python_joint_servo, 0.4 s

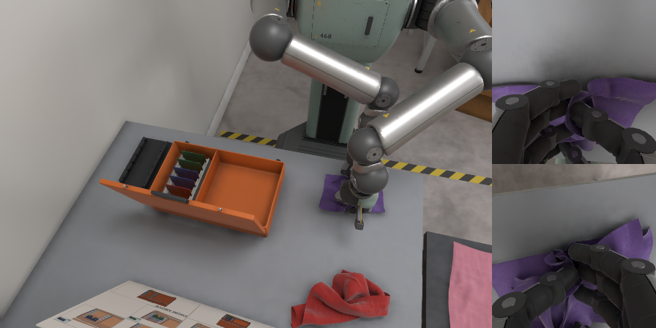R joints 107 -9 -110 88 -68 12 99, 480 119 18, 10 1 -99, 3 100 2, 0, tips 0 -5 142, 23 4 144, 0 11 147, -23 5 144. L joints 108 13 -121 75 -75 36 -118, 563 113 33, -23 -2 -97, 7 -100 0, 0, tips 0 5 142, 23 -3 144, 0 -12 147, -23 -4 144. Torso joints 589. Base. Camera 1040 26 896, -51 -23 -83, -29 95 -9
right.servo_j([1.872, -0.150, -1.914, 1.529, -1.192, 0.207, 1.722])
right.gripper.move(0.000)
right.move_thumb(0.000, -0.005, 0.142)
right.move_index(0.023, 0.004, 0.144)
right.move_middle(0.000, 0.011, 0.147)
right.move_ring(-0.023, 0.005, 0.144)
left.servo_j([1.887, 0.227, -2.120, 1.303, -1.302, 0.629, -2.057])
left.gripper.move(0.000)
left.move_thumb(0.000, 0.005, 0.142)
left.move_index(0.023, -0.003, 0.144)
left.move_middle(0.000, -0.012, 0.147)
left.move_ring(-0.023, -0.004, 0.144)
torso.move(0.589)
base.move(0.000, 0.000, 0.000)

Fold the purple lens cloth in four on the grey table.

right.servo_j([1.884, -0.146, -1.906, 1.537, -1.198, 0.216, 1.716])
right.move_thumb(0.000, 0.001, 0.139)
right.move_middle(0.000, 0.002, 0.144)
right.move_ring(-0.023, 0.004, 0.144)
left.servo_j([1.910, 0.224, -2.144, 1.325, -1.275, 0.638, -2.033])
left.move_thumb(0.000, 0.000, 0.140)
left.move_index(0.023, -0.004, 0.144)
left.move_middle(0.000, -0.004, 0.144)
torso.move(0.590)
